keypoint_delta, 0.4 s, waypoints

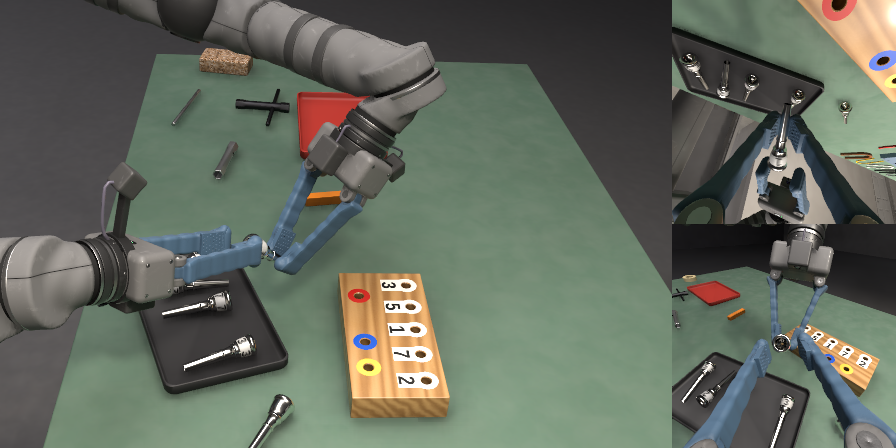R -83 548 771, 68 28 68, 73 -20 -65, 35. L -30 593 819, -52 80 -31, 56 4 -83, 10. Camera 708, 3 55 83, 100 -6 0

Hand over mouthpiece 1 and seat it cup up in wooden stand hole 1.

R524509524499498501499498501 L507499502489493505500494488
